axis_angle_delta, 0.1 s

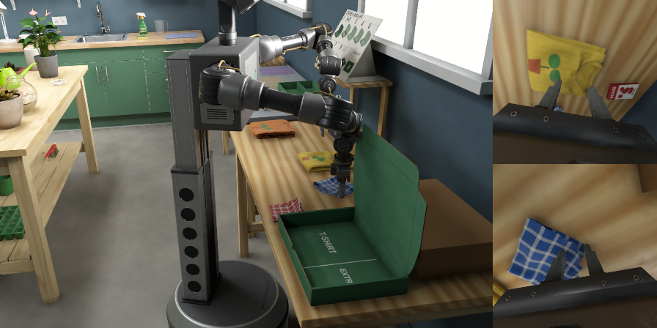R 483 -58 834, 0 4 -100, 7 -100 -4, 34. L 421 265 951, 10 -11 -99, 94 34 6, 50. Base. Camera 459 -1657 1658, -19 89 -41, 98 20 -2

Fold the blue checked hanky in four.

right position: 0.0 0.0 -0.3; gripper: 3.0
left position: 0.0 0.0 0.0
base: 0.0 0.0 0.0
